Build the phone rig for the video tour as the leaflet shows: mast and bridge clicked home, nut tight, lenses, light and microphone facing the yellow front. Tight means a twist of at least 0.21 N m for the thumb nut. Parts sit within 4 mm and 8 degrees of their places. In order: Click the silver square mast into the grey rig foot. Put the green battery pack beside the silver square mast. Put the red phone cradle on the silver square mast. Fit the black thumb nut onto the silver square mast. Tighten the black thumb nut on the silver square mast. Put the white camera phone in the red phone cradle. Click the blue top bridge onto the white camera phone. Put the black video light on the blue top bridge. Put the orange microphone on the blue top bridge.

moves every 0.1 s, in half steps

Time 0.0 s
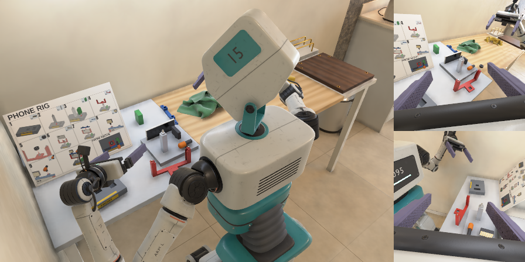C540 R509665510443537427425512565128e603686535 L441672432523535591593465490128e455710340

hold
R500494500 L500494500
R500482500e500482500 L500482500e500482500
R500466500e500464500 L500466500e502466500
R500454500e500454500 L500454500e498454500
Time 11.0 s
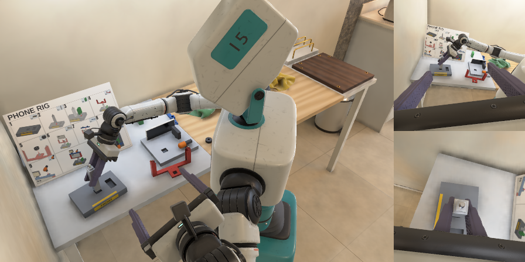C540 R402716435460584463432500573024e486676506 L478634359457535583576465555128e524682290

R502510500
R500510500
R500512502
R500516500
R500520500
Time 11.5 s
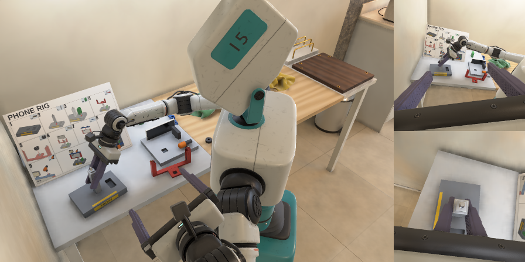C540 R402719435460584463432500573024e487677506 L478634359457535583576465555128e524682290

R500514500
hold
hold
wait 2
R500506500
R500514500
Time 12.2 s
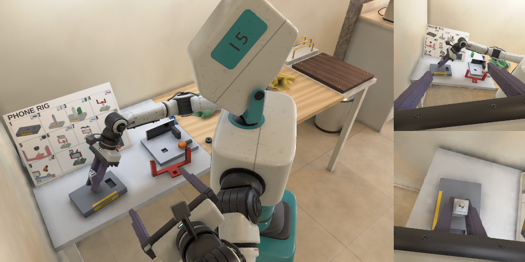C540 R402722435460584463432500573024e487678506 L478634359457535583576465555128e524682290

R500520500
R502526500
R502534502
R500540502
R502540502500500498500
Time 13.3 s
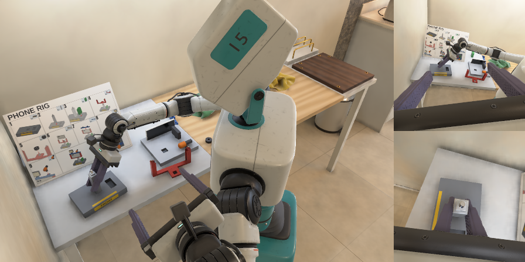C540 R402722435460583462432500573024e487679506 L478634359457535583576465555128e524683290

hold
hold
hold
R502494502500500498515
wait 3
R500500500
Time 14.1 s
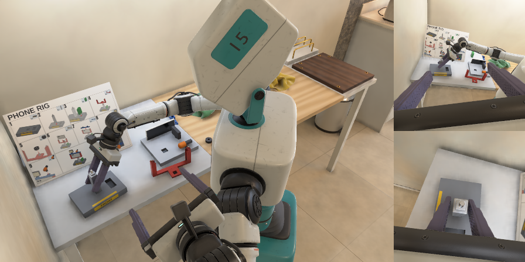C540 R402722435460584462432500573039e487678507 L478634359457535583576465555128e524682290

hold
hold
hold
R517486515
R534468532
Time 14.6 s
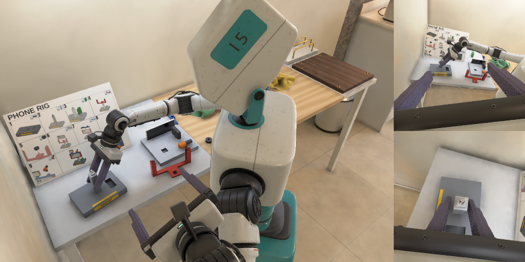C540 R404719437460584463432500573039e488678508 L478634359457535583576465555128e524682290

R548456549
R555452557500500500540
R560456569500502500540
R562466577500504500540
R560478585500504500540
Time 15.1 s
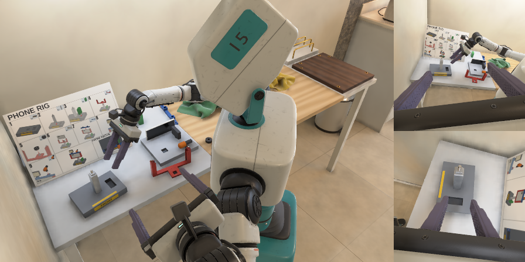C540 R420708455458583464434499575062e499676526 L478634359457535583576465555128e524682290

R555486589500504498535
R553490593498506498500
R553494593
R549498595500504498500
R543498598500506500500
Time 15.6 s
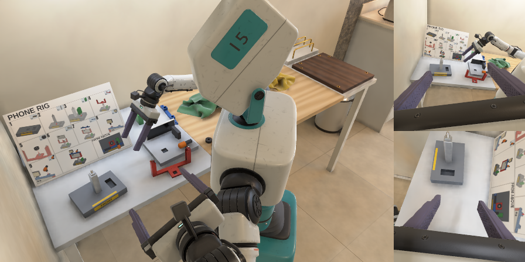C540 R433706480456583465438500578086e519674544 L478634359457535583576465555128e524682290

R535498602500506500500
R527498604
R517500605500504498500
R509500605500506500500
R500498606500506500500
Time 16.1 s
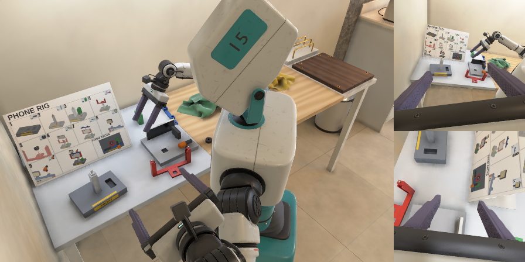C540 R439705509454583467441500581086e538668552 L478634359457535583576465555128e524682290

R492496608500506500500
R486500605
R480502605500506500500
R474504605
R473510603502506502500
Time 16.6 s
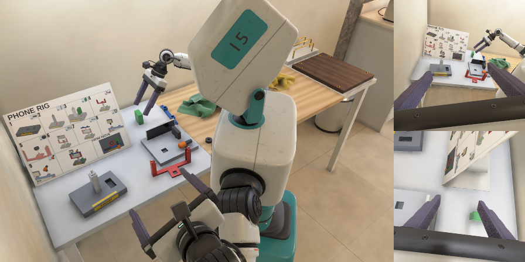C540 R434706538453582468445501583086e539667552 L478634359457535583576465555128e524682290

R471524595502506502500
R472540583502506500500
R475552553502506500500
R483554525
R491536510
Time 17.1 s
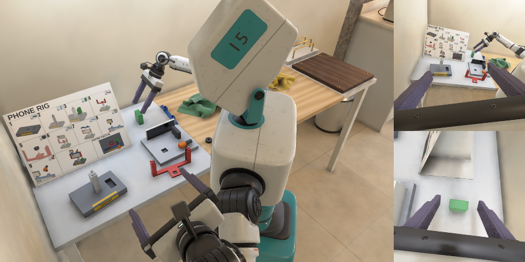C540 R428717553451582470448500585086e532670550 L478634359457535583576465555128e524682290

hold
R500502500
hold
hold
hold
R496518496
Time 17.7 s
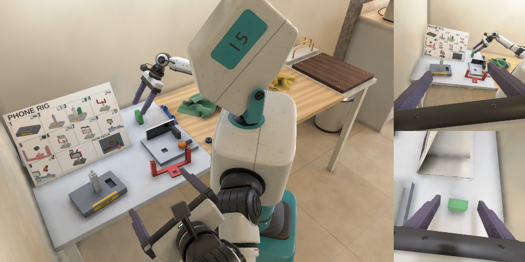C540 R428718553451582471448500585086e532671550 L478634359457535583576465555128e524682290

R492538494
R490544493
R492538496
R494532496
R496524496
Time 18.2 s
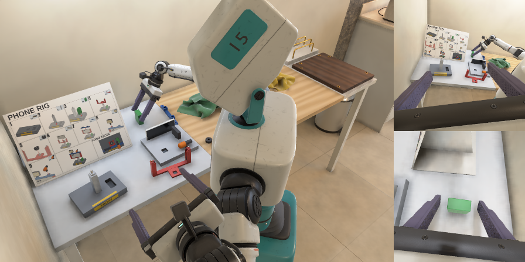C540 R426728551451582471448500585086e530674548 L478634359457535583576465555128e524682290

R498512498
hold
R500500500
R500500500498500500460
R500500500498500500460
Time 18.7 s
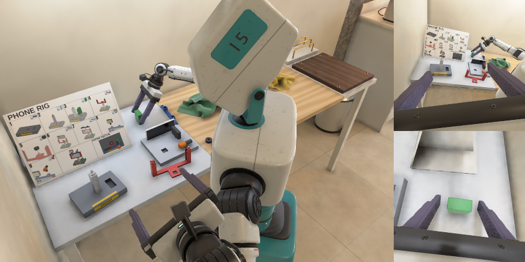C540 R426729551451582470448500585086e530675548 L478634359457535583576465555128e524682290

R500500500500500500460
hold
R500500500500500500460
R500500500500500500460
R500500500500500500490
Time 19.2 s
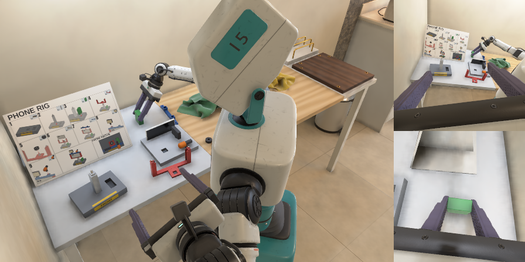C540 R426729551451582470448500585050e530675548 L478634359457535583576465555128e524682290

R500500500500500500490
R500500500500500500490
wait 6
R500472498
R500440494500498500500
R503416482500496500500
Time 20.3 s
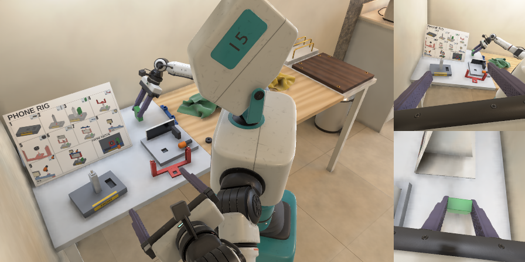C540 R426721550452582470447500585049e530673548 L478634359457535583576465555128e524682290

R510410462500496500500
R517422437500496500500
R522440415500494500500
R525464399498494500500
R526480393498494500500
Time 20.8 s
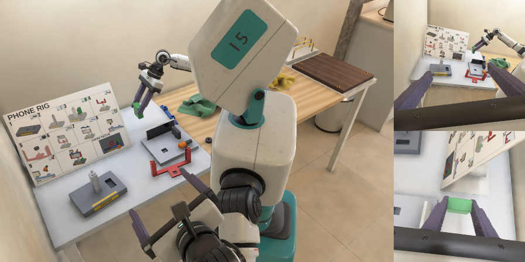C540 R431705529453582469444500583049e536668551 L478634359457535583576465555128e524682290

R524494389498494500500
R518498389498494500500
R512500388498494500500
R504500388498494500500
R494500388498494500500
